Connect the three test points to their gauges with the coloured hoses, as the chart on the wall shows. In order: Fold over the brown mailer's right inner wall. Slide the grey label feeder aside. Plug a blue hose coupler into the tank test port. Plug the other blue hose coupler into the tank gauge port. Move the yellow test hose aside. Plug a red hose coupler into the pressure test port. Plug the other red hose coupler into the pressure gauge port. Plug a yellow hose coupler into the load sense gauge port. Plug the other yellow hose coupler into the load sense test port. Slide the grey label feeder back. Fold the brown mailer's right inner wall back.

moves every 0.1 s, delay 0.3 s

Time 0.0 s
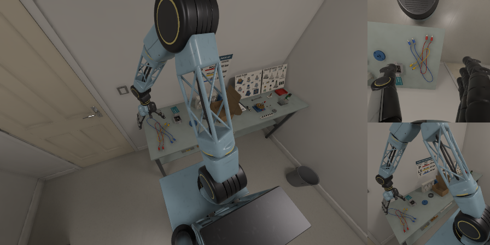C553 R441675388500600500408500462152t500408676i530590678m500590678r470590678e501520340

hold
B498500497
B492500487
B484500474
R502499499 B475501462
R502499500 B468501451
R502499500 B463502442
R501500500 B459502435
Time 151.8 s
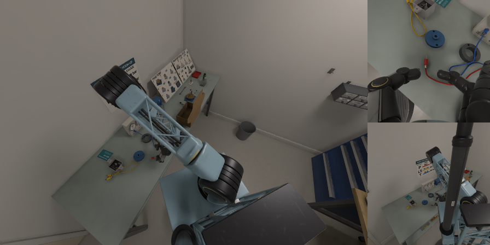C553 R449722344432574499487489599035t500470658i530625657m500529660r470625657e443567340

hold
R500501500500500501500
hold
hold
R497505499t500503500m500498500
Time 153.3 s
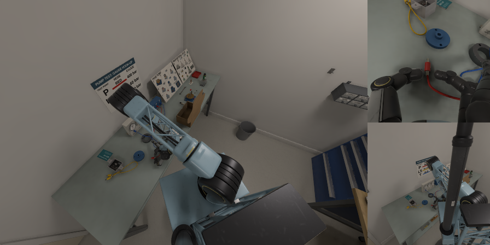C553 R441739343425567498487489599022t500475657i530623658m500521659r470623658e438590350

R500506501r500502498
hold
R501504502t500502501m500499500r500499500
Rt500505501m500495500r500499501
hold
Rm500495500
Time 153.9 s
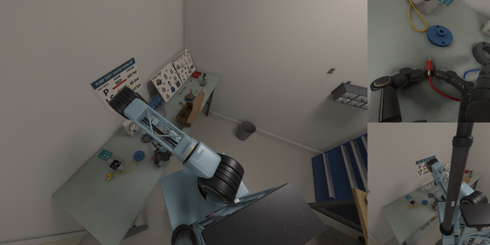C553 R441742343426567499487487598023t500476657i530624657m500523660r470626656e436595350

Rt500503501m500495500
Rm500495500
Rt500503500m500495500
Rt500503500m500495500
Rt500504500m500495500
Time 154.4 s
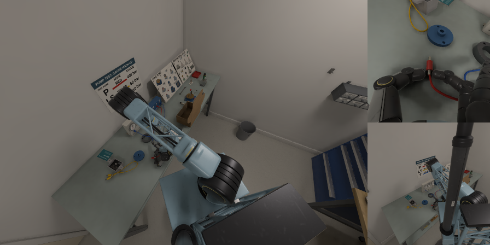C553 R441742343426567499486487598013t500480657i530624657m500517660r470626656e437595350

Rm500495500
Rt500501500m500497499
Rt500502499i500498502m500495497r500495504
Ri500497503m500495497r500494505
Ri500496503r500493506
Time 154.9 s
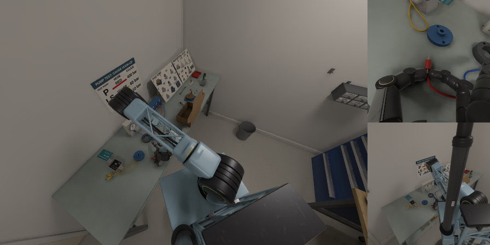C553 R441742343426567499487487598003t500484657i530624657m500510660r470626656e436595350

hold
Rt500503499i500497502m500495497r500493506
Ri500494504m500494497r500493506
Rt500504499i500493505m500493496
R500501500m500492496r500493506
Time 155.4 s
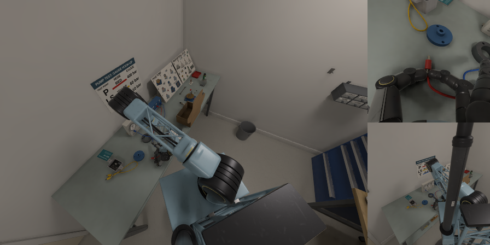C553 R441742343426567500487486598001t500484657i530620661m500509660r470624657e436595350

R500498500t500505498i500495503m500491495
R500491500t500506498i500496503m500490495r500493506
R500483501t500506497i500496503m500489494r500492506e506481500
R498475505t500507497i500497503r500492506e507471496
R496469511498500500500i500495503m500487492r500492506e511461494
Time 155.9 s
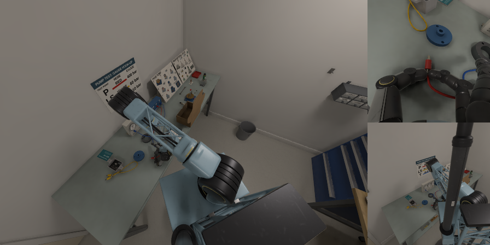C553 R441742343426567500487486598001t500484657i530612666m500509660r470623658e437594350

R493466522498500500500t500506497i500493504m500490494r500492505e516455494
R490466531498500500500r500492505e519454494
R486471539498502499500i500493504r500492505e520459495
R484478545498505499500t500507497i500493503m500488493r500492505e517468497
R483486549497508499500t500508496i500494503m500486492r500492504e514480501
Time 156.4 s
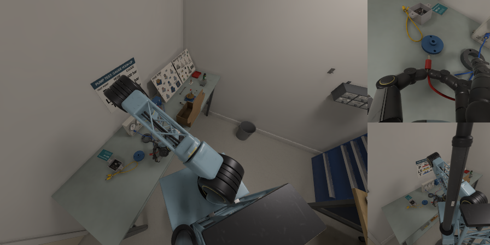C553 R439728348426567498488489599001t500485658i530605671m500509661r470611668e442578348

R483493552497511500500t500509495i500496502m500485490r500495502e509489503
R482497552498514500500t500510494m500483489r500497501
R482501551498515499500t500511494m500481488r500496501
R482506550498517499500t500512493m500481487r500497501e501505505
R482512549498519500500m500480487e495512504
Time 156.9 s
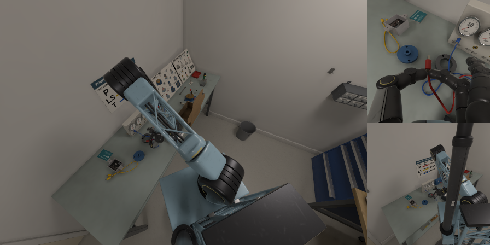C553 R431718372426568502498495600001t500485658i530597675m500509661r470598675e450563347

R482518544499520500500i500499500e491518503
R482522540499520500500e488521502
R482521532500516500500e487520500
R481519524500512500500e488518499
R482515516e490515499
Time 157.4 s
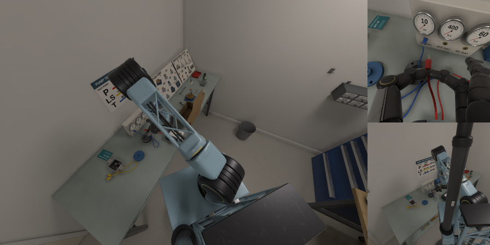C553 R421723399431569521529499596001t500485658i530595676m500509661r470595676e450566351

R485510510501503500500
R490505504
R495502501t500511494m500482488r500499501
R498500500t500508496i500499501m500487492r500498501
Rt500506497m500489494
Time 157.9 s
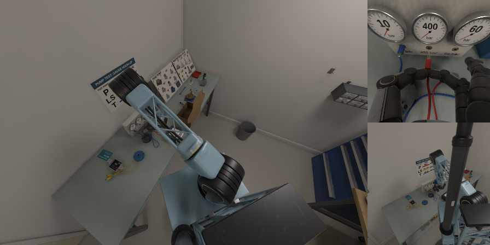C553 R412732412435569533545501589001t500485658i530594676m500509661r470595676e446575352

R500500500i500499500r500499500
hold
Ri500501499r500501500
hold
R500500500
R497500501499500499500
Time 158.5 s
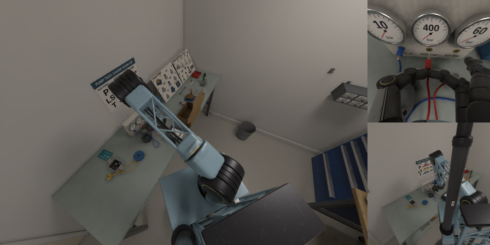C553 R410732412436569533546500589001t500485658i530593676m500509661r470594676e445576351

R494500503499500498500
R492499505499500498500t500507496m500489493
R490499505t500506497m500489494
R492499505499500499500
R493500504
R496500503
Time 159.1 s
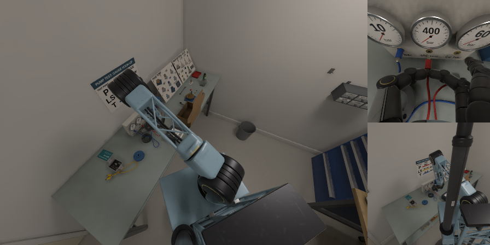C553 R408732413437570533546500589001t500485658i530594676m500509661r470594677e445575351

R498500501
Rt500507496m500488493
R498500501t500508496m500487492
Rt500509495m500485491
Rt500511494m500483489
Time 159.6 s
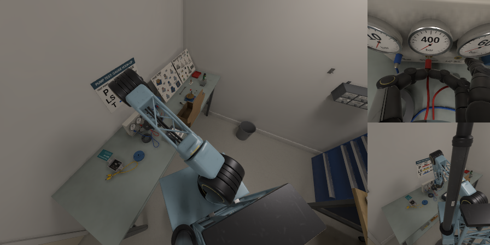C553 R405732415438571532546500589001t500485658i530594676m500509661r470594677e446575352

R499500500501500501500t500513492i500501500m500479485r500501499
R499500500503501506500t500518489i500502500m500472479e494511499
R499501501506501512500t500518488i500501500m500471478
R499501501508501514500i500499500
R499501501509502515500t500519488
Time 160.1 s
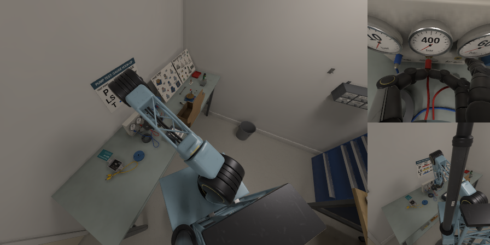C553 R405732415436570533546500589001t500485658i530595676m500509661r470594676e445575351

R499501501509502515500r500500501
R499501501508501515500
R497500502505501510500e499522508
R496500502
R493499502
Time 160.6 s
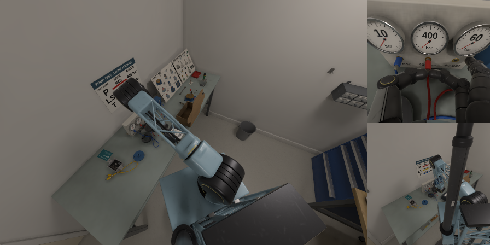C553 R405732415423547543548500588000t500486658i530594676m500509661r470596676e443587355

R492499504
R491499505
R489499505
R488499505
R488500505
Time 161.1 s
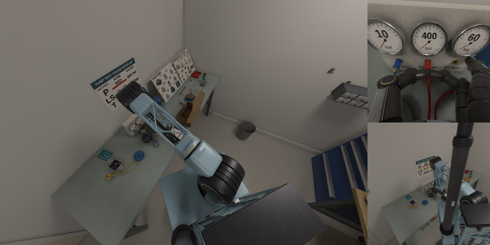C553 R403732416421542545549500587000t500486658i530594676m500509661r470595677e442593357

R491500504
hold
hold
R496500502
R500500499
R502501498
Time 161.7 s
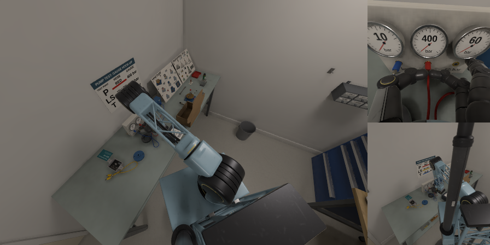C553 R402732417421542545549500587001t500486658i530594676m500510661r470595677e442592357

R504501497
hold
Rm500469476
hold
hold
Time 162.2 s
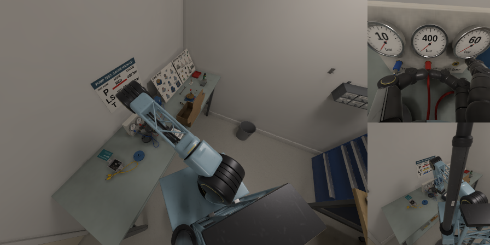C553 R403732416420541545549500587000t500486659i530594676m500509662r470595677e443592357

hold
R501501499t500519487m500470477r500500499
Rt500513490i500508497m500478483r500508496
Rt500502497i500520489m500495493r500517491
Rt500493500i500523487m500508498r500521487
Rt500492500i500518488m500510498r500516489
R502500499t500492500i500513490m500511500r500512491
Rt500496499m500506500r500510492
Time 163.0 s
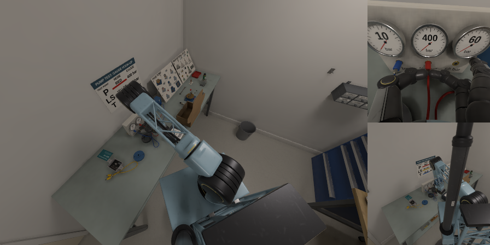C553 R403732416420541545549500587001t500486658i530607670m500510661r470607671e443592357

Rt500499499i500504496m500501500
Rm500499500
hold
hold
R502498499e498499497
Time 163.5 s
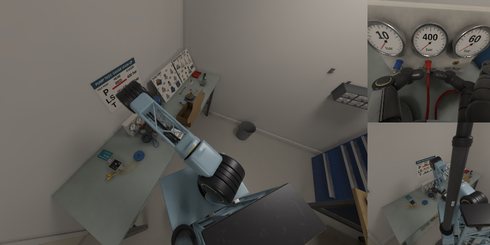C553 R403732416420541545549500587018t500478657i530624658m500520660r470624658e443592357

R505495498
R510489495
R515483492t500498500m500502500
R518478488500502500500t500494500m500506500
R519476483500504500500t500491500m500509500e501475489
R514479476500509500500e494476480
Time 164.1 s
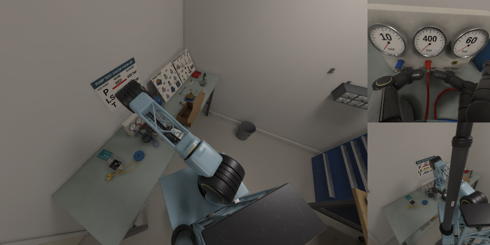C553 R405730415421541545549500587017t500478657i530625657m500519660r470625657e443590357

R507485471501515500500e490481476
R499493467501519500500e491485479
R494498468501521500500t500499501e494490485
R492501468500522499500e497493490
R491502468500522499500e500496497
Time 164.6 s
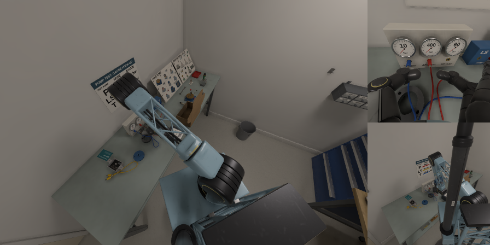C553 R413719405427541555560500580034t500470657i530625657m500528660r470625657e443578349

R491502467499523499500e502500503
R491502468498523498500e503503507
R490501467496523497500e499504501
R490501467495524497500e492502490
R489501466494524498500e488502484
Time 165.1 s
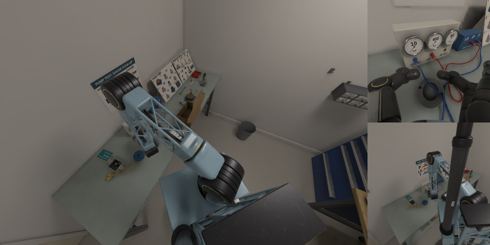C553 R410718388454542578586499551036t500469658i530625657m500528660r470625657e442574346

R488501465493525498500e489503485
R488500464492526498500e490506488
R488500463492528499500
R488501462492528500500
R488502462491528500500
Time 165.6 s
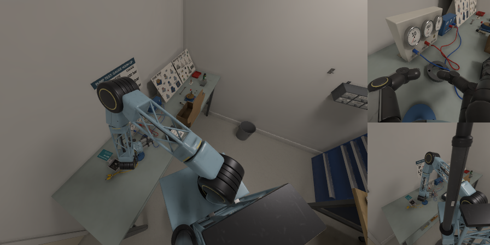C553 R406719371492550586599497510036t500469658i530625657m500528660r470625657e438576342

R488501463491528501500
R488500464491528503500
R490500467490526505500
R491500471487524507500
R494500476485521511500
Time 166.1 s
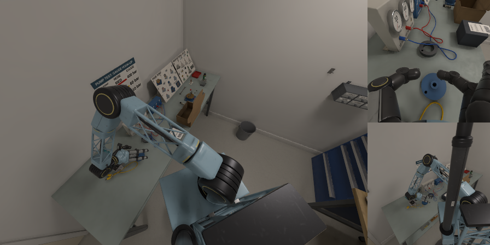C553 R401719351533562571592495462036t500469658i530625657m500528660r470625657e434581339

R495500480483519514500
R496499482482518517500
R496499483483517519500
R497499484484516520500e541488539
R498499483484516521500
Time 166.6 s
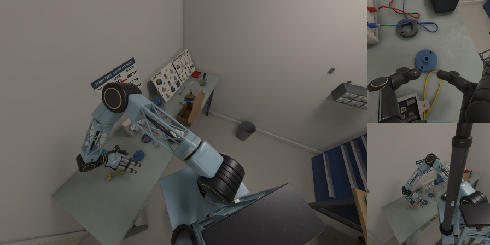C553 R398720335544581538570494429036t500469658i530625657m500528660r470625657e440582348

R498499483485517522500
R498500483487516522500
R498503484489515521500
R498505486490513519500
R498508489492510515500
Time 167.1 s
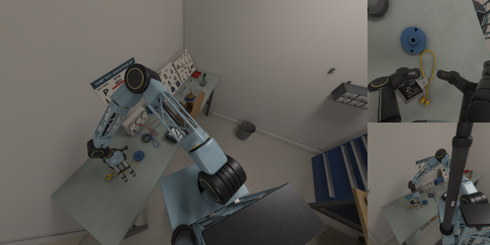C553 R395720325517598503548494413036t500469658i530625657m500528660r470625657e459575365

R499510492495506510500
R500509496497503506500
R500507499
hold
R500501500500500500500
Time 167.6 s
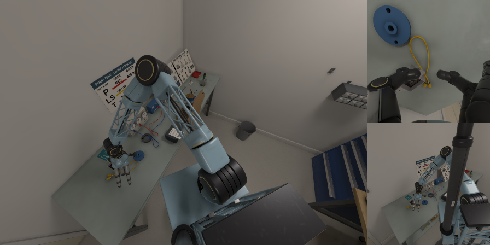C553 R394723318488599489531493405036t500469658i530625657m500528660r470625657e468570370

hold
hold
hold
R500506500t500503500m500498500
R500513499t500506500m500495500
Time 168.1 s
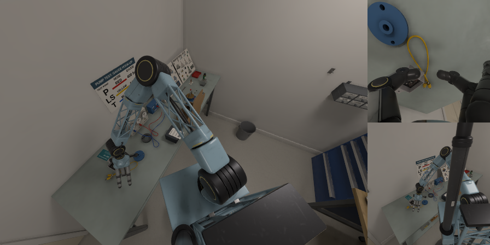C553 R394725318486598487531492405036t500469658i530625657m500528660r470625657e468571370

R501522499
R501529499m500495500
R501530499t500503500m500496500
R501527498
R501520500t500500499i500499501m500498499r500499500
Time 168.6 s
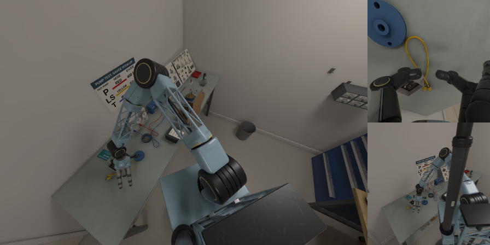C553 R394730317486598487531492405028t500473658i530625657m500525660r470625657e465574370

R501514500i500500501m500499500r500500499
R500507500m500499500r500500499
R500504500t500502499i500497503m500496498r500498502
R500504500t500504499i500493506m500492497r500496504
R500503499500500500500t500505499i500491507m500491496r500493506
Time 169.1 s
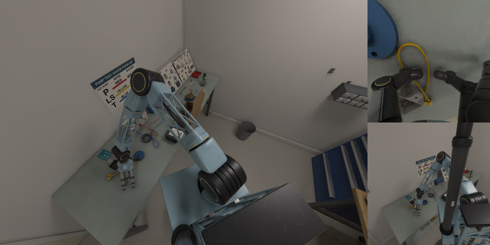C553 R394743317486598487531492405022t500476657i530625657m500521659r470623658e459583369

R501503499t500504500i500491507m500495499r500492506
Rt500505500i500492506m500496499r500492506
Rt500505500i500492506m500497500r500492506
Rt500506499m500496499r500492505
Rt500506499i500492506m500496499r500492505
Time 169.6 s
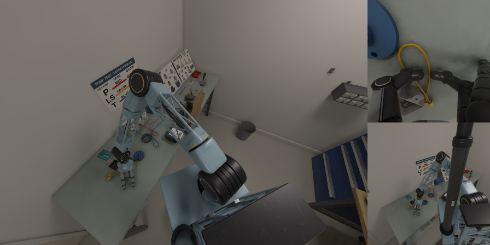C553 R394743317485598489530494405010t500478656i530617663m500512656r470617663e458582368

Rr500492505
Rt500505499m500497500r500492505
Rt500505499m500497500r500492504
Rt500505499m500497500r500493504
Rt500505499m500497500r500494503
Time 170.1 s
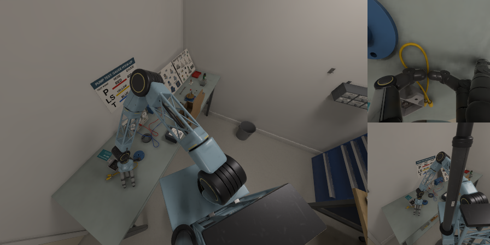C553 R394743317486598488530492405001t500483656i530615665m500507655r470606671e458583369

Rt500505499m500496499
R500502500m500496499
R500500500t500505499
R502496499m500495499
R504490498t500505498
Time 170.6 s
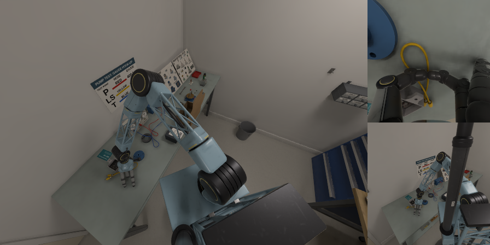C553 R394743317486598487530492405000t500486656i530614666m500506656r470598675e459583369

R508484497502500500500t500505498m500494498
R512478495502499499500t500506498
R513480494
R508489497m500493497
R502498499500500499500
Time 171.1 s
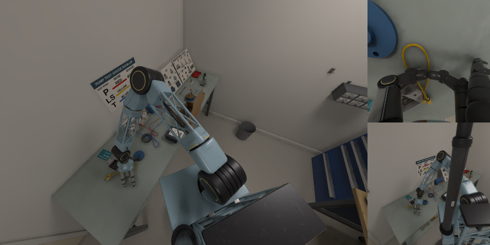C553 R396739316486598488530493405000t500487657i530609670m500506658r470595676e460579368

hold
Rt500504498i500496502m500496498r500495502
Rt500501499i500499500m500500501r500499500
Rt500500499i500503498m500501500r500504498
R500500500500499499500t500496500i500509494m500505501r500514493
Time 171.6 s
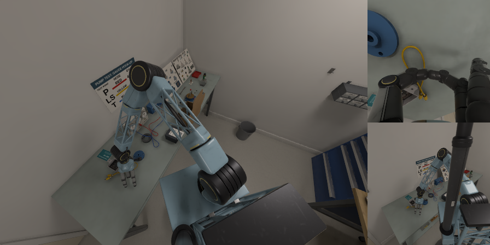C553 R399734315488599489531493405000t500488658i530608670m500506658r470595676e462573367

R500501501501499497500t500492501i500512491m500511501r500517491
R500501502502498494500t500490501m500513501r500521487
R501502502502498493500t500492500i500510492r500518487
R501502502502497492500i500508493r500514489
R501502502503497491500
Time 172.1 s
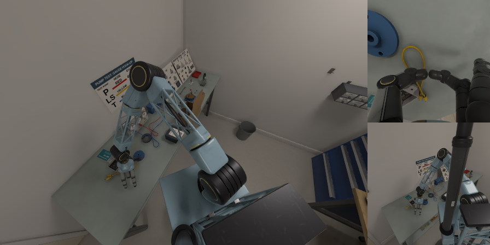C553 R399734315490599489532493405004t500484658i530613666m500512660r470604671e461574367

R500502502503497491500t500500499m500499500
R500503502503497491500t500501500i500504496m500499500
R501503502503497491500
R501502502503497491500i500505496
R500502502504497492500i500505496
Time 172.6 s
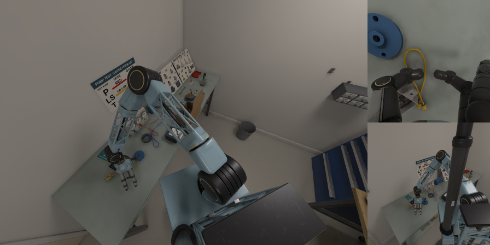C553 R400735316505600494536493407021t500477657i530621660m500521660r470624657e458579366

R500502502504497492500i500503497
R501503502504497491500
R500503502503498492500
R500504501503498493500i500503497
R501506502503498494500
